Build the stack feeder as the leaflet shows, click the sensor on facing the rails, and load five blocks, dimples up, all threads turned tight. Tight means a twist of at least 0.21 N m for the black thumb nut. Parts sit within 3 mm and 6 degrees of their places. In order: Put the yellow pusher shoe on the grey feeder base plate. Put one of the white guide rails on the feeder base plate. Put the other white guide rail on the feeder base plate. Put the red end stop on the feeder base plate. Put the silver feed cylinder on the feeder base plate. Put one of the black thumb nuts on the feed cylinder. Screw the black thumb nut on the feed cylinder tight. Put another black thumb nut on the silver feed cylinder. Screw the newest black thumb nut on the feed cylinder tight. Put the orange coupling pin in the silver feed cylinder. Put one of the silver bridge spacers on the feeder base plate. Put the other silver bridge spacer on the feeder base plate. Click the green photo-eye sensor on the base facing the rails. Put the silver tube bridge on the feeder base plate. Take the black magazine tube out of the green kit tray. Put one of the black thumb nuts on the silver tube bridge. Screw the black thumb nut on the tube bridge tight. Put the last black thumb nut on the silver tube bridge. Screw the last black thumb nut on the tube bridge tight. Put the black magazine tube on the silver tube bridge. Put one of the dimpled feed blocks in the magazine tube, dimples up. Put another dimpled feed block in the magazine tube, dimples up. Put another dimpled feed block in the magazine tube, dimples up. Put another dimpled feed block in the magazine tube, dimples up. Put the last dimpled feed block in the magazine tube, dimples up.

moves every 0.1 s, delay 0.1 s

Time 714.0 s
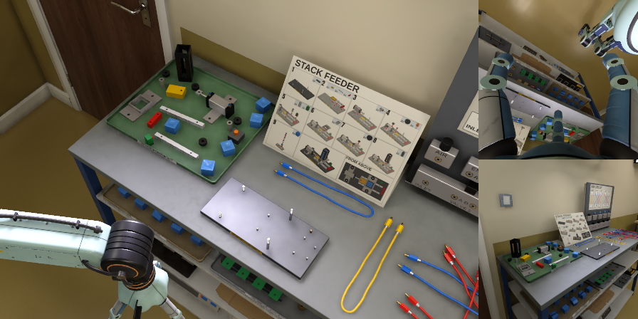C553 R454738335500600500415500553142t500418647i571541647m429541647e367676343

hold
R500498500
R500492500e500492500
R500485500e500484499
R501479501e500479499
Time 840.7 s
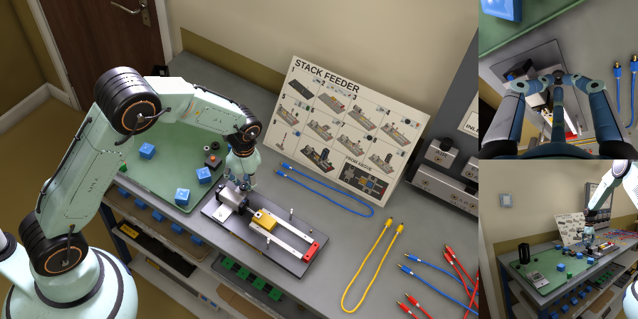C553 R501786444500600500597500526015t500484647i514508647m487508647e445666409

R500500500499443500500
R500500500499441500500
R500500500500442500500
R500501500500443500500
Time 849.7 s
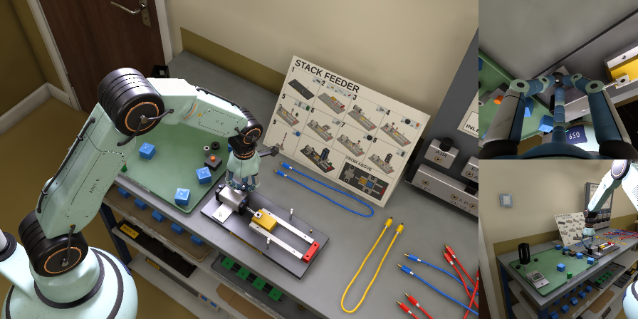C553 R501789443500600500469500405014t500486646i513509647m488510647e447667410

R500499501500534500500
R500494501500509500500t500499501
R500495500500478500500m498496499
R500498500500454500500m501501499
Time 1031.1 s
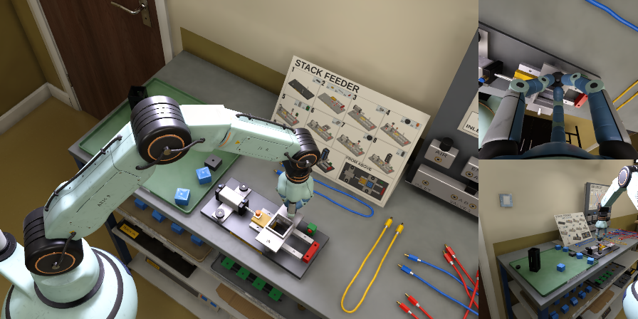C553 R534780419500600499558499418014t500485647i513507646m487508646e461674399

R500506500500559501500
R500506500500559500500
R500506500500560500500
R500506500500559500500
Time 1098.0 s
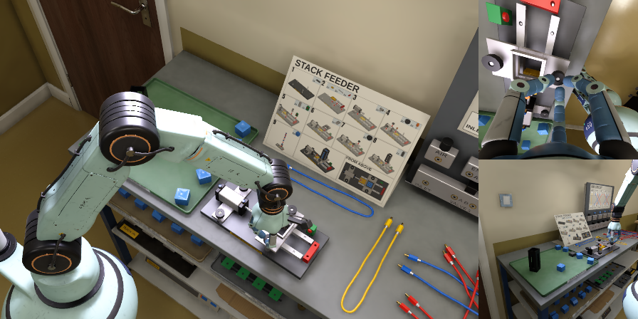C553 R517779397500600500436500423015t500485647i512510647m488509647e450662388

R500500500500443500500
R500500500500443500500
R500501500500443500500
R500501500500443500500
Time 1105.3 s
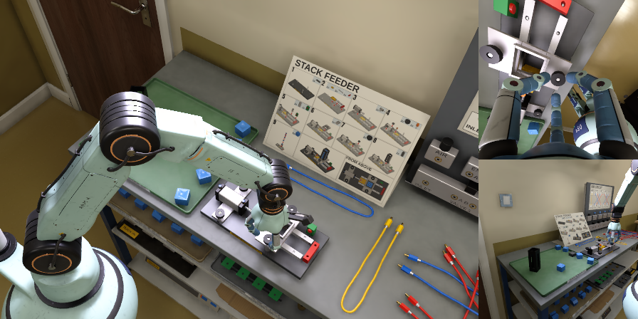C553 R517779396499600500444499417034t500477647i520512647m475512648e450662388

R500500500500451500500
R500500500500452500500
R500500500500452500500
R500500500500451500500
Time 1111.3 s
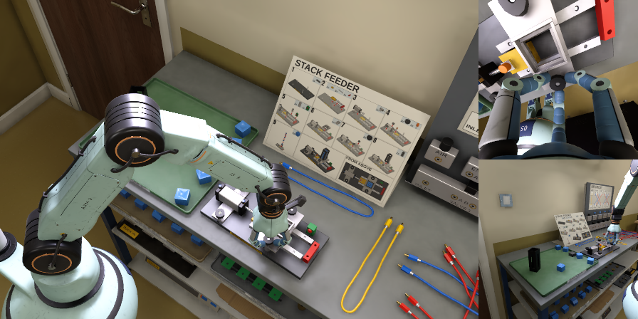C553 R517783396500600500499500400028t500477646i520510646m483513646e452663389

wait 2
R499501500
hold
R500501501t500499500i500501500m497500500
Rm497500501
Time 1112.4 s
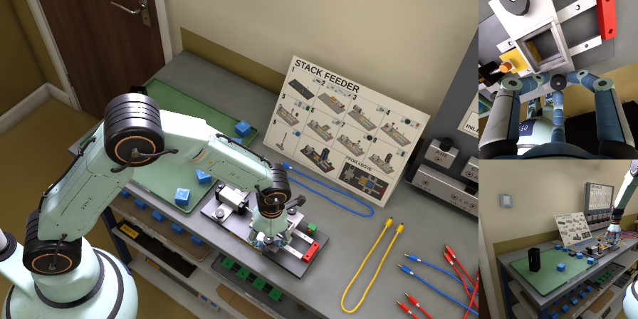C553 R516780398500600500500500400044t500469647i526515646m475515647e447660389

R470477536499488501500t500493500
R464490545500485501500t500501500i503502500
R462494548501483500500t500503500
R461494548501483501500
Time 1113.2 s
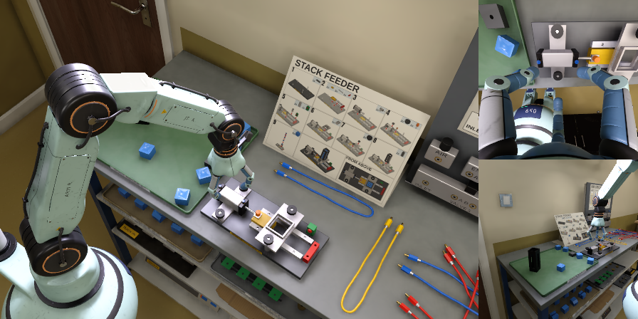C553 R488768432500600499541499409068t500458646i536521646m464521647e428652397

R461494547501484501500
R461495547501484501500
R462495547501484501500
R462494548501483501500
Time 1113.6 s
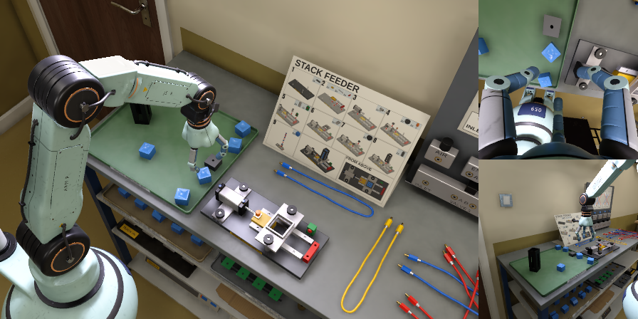C553 R469765455500600499565499424068t500458646i536521646m464521647e420652404

R462494548501484501500
R462494548500484501500
R462495548500484501500
R461495548501483501500
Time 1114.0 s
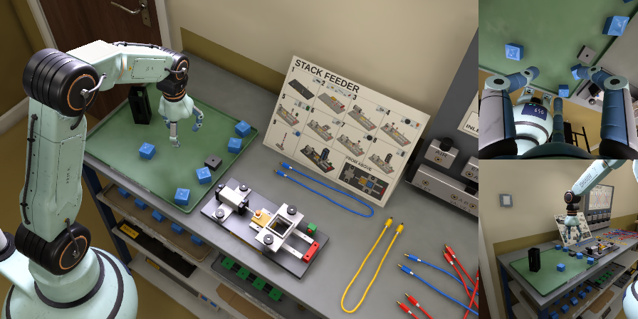C553 R453762476500600499582499442068t500458646i536521646m464521647e417654413

R461495548501483500500
R462494548501484500500
R461494548501484501500
R462494547501484501500
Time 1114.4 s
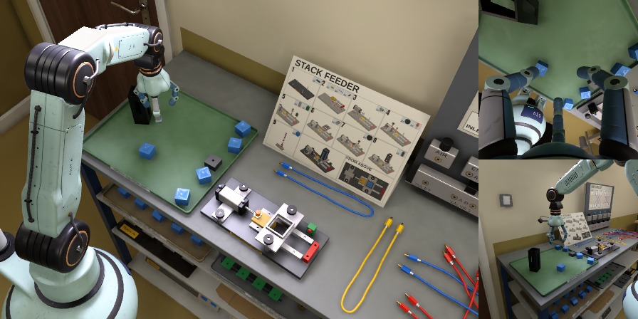C553 R436759498500600499593499464068t500458646i536521646m464521647e412660424

R464495545501484501500
R469498539501486501500
R477504528500491500500
R486506516500495500500
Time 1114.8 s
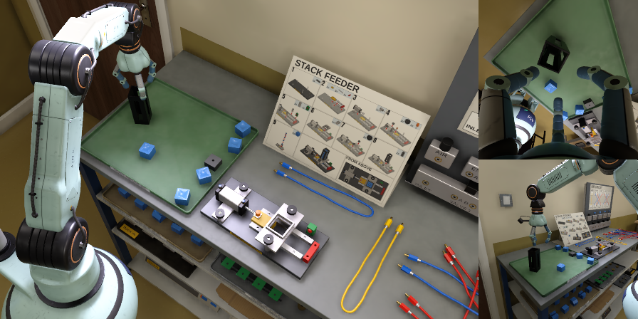C553 R422758514500600500599500484068t500458646i536521646m464521647e409666433

hold
R500500501
R501500500
hold
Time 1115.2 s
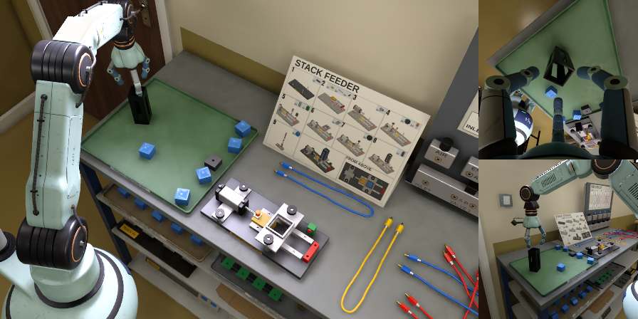C553 R419759519500600499599500489068t500458646i536521646m464521647e407669437

hold
hold
R500507500
R500515501
R500521501
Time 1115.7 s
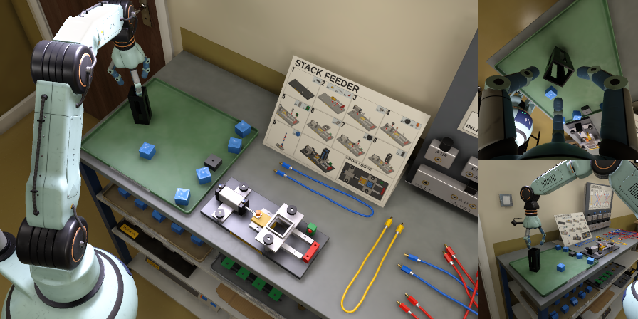C553 R419761519500600500599500489068t500458646i536521646m464521647e407670438

R499523500
R499518500
R500510500
hold
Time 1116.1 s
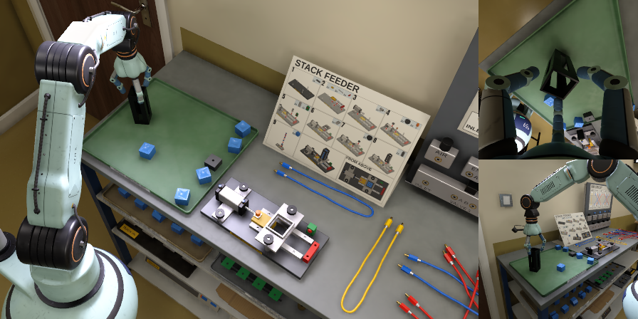C553 R418770519500600499599500489068t500458646i536521646m464521647e408672440

hold
hold
Rt500512500i490494500m510494500
hold
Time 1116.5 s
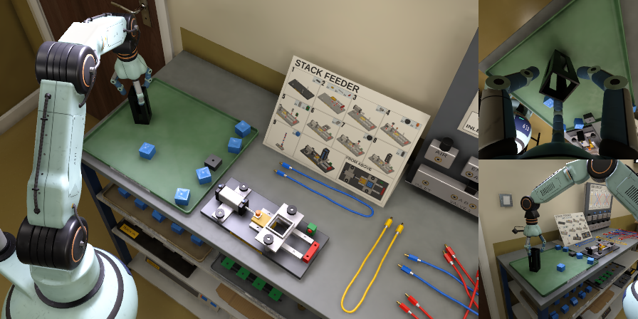C553 R418770519500600500599500489067t500458647i536521646m464521647e408672440

Rt500512500i490494500m511494500
Rt500512500i501501500m499501500
Rt500502500i498500499m503499499
Rt500504498i489495497m511494496
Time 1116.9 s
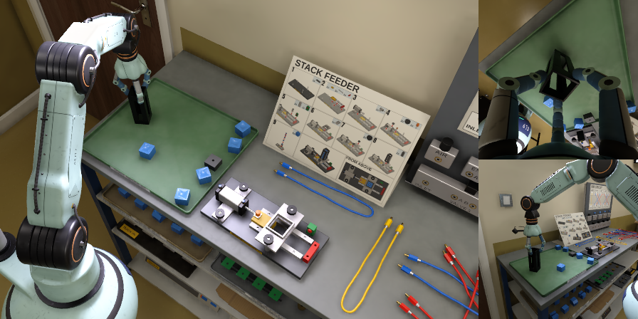C553 R418770519500600500599500489049t500474647i531517647m469517647e408672440

Rt500507496i481489493m520489492
Rt500512495i477488491m523488491
R500500500t500512495i478491492m523491492
hold
hold
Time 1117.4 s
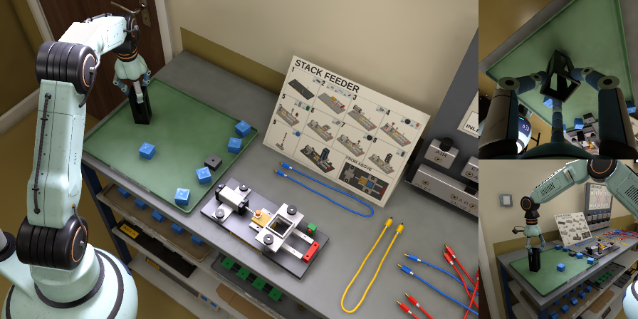C553 R418770519500600500599500489045t500473646i529515646m471515646e408672440

R501474499500501500500
R503450497500502500500
R511445488500503500500
R521454478500505500500i477492491m523492491
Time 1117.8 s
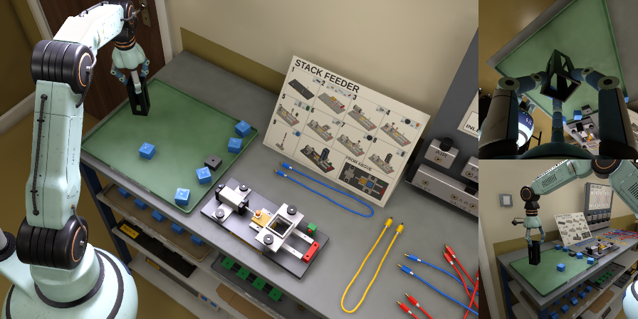C553 R421754516500600500599500486045t500474646i529515646m471515647e408666434

R531470469500506500500
R538484461499506500500
R540494459499505500500
R541499458500505500500
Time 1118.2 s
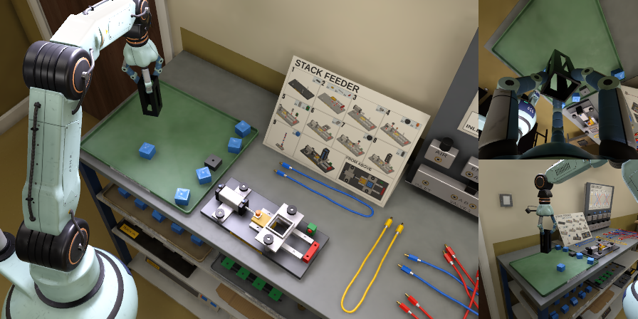C553 R434745503500600500598500478045t500474645i529515646m471515646e411659424

R541500457500506500500i478493492m523493492
R541500457499506500500
R541500458499506500500
R542500457499506499500
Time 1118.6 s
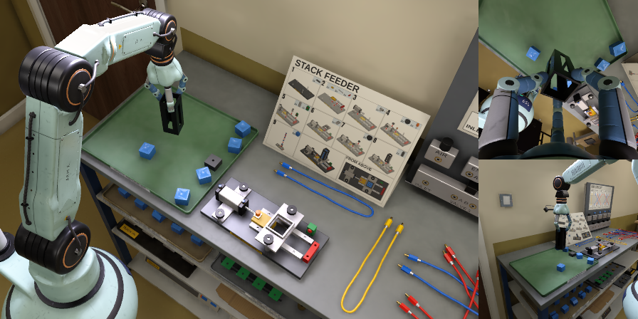C553 R452745484499600500595501470045t500474645i529515646m471516647e415654412

R542499458499505499500
R541499458499505499500
R541500458499506500500t500510496i477494491m523493491
R541500458499506500500
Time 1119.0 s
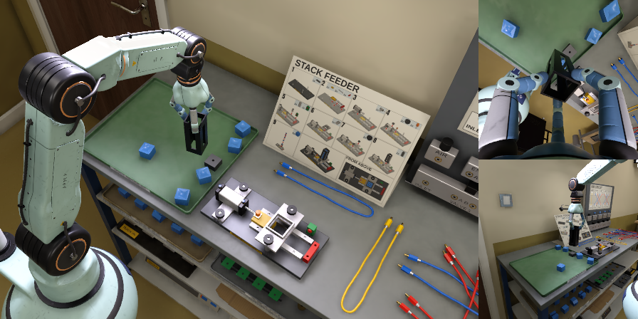C553 R470745465499600500592501462045t500474645i529515646m471516647e418651403

R542500457499506499500
R542500458500505499500
R542500458500505499500t500509497m524494491
R542500457499506499500
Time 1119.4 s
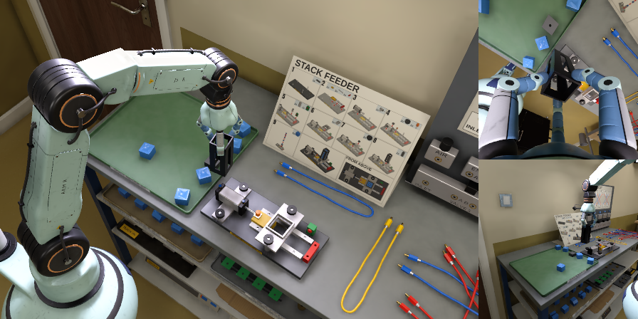C553 R489745446499600501589501454045t500474645i529516646m471516647e423651398

R541499458499506499500
R541500458499506500500
R541500458499505500500
R542500458499505499500
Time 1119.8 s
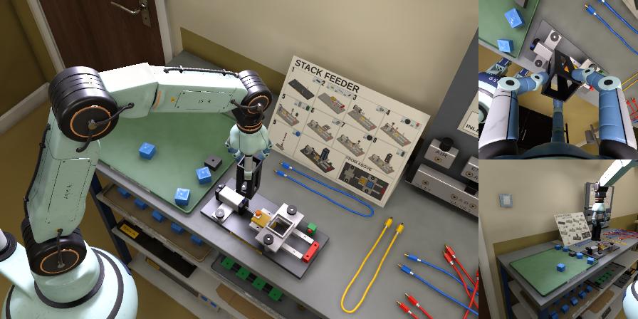C553 R507745427499600500584501446045t500475645i529516646m471516647e431653395

R540500459499506499500
R537502463500505499500t500507497i476494491
R526512474500503499500
R513520487499502499500
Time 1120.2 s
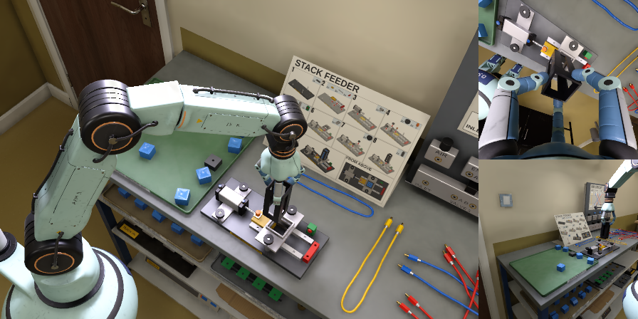C553 R523746410499600501580501440045t500475645i529516646m471517647e442657391

R504515496m524494491
hold
Rt500507498
hold
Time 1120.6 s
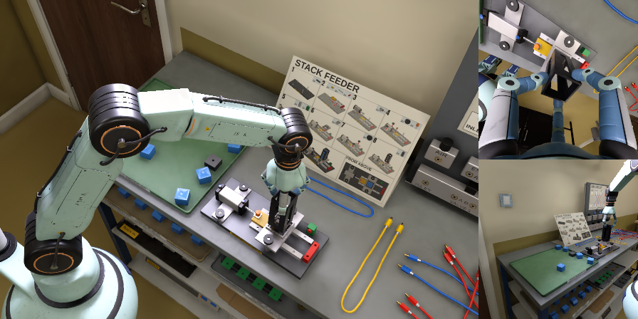C553 R525751408500600500579500439045t500475645i529516646m471517647e445659391

Rt500506498
hold
hold
R499500500500500499500
R496501500500500496500
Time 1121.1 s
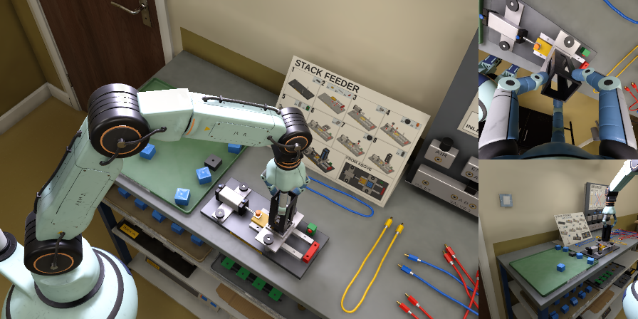C553 R525752408500600500579500439045t500474645i529516646m471517647e445659391

R494501500500500493500i475495491m525494491
R493501500500500493500
R493501500500500493500
R494502500500501494500m525495491
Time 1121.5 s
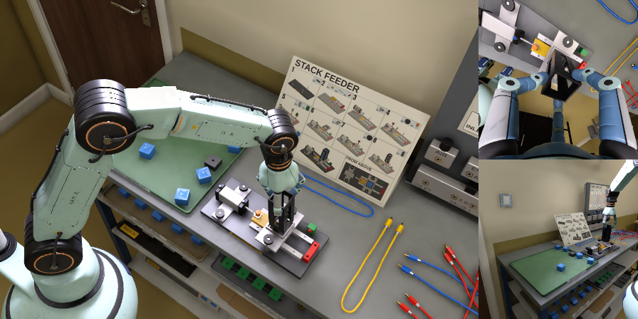C553 R523753408511599500579491439045t500474645i529517646m471517647e438655390

R496502500500501496500t500505498
R498504500500500498500
R497503499
R495501499
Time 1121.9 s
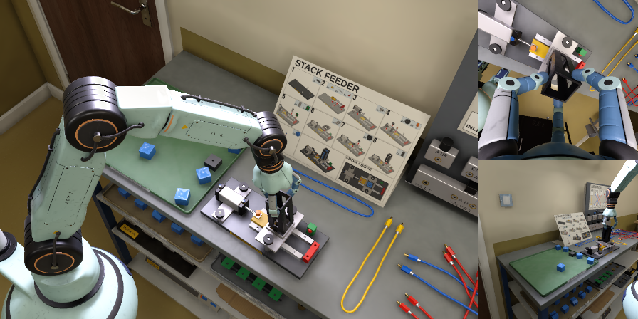C553 R521754408515599500578488439045t500474645i529516646m471517647e436654390

R497500499
R502501500500500502500
R505502501499500504500
R505503501499500505500
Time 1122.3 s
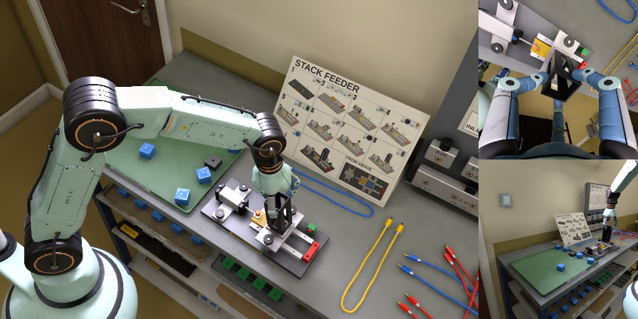C553 R521754408513599500578490439046t500474645i529517646m471517647e436654390

R505503501500500504500
R506502500500500504500
R506501501499500504500
R505501501499500504500
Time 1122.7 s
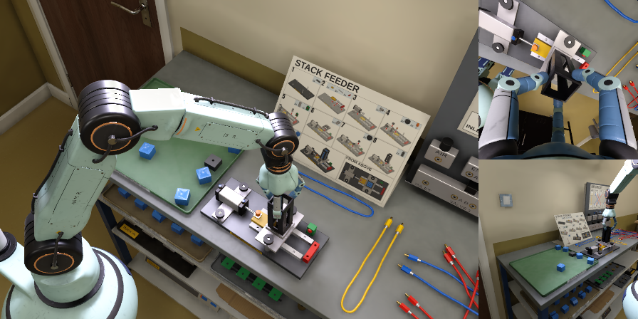C553 R523756408506600499579495439046t500474645i529516646m471517647e441657391

R505502501500500503500
R503503500500500502500
R501504500
R501504500
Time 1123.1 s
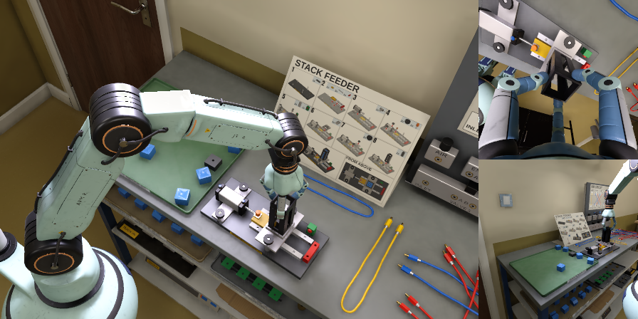C553 R525757408502600498579498439045t500474645i529516646m471517647e446659391

R500503500
hold
R501500500
hold
hold
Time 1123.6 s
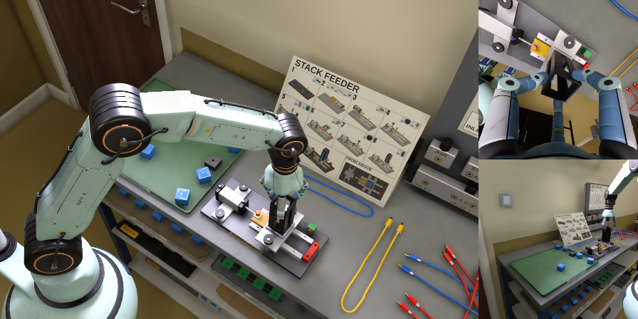C553 R525757408502600498579497439045t500474645i529517646m471517647e446660392

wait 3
R500501501t500502499i487496496m513496496
Rt500500501i499500500m501500500
Rt500498500i502501500m498501500
R500501500t500496500i503502500m497502500
Rt500487500i508505500m493505500
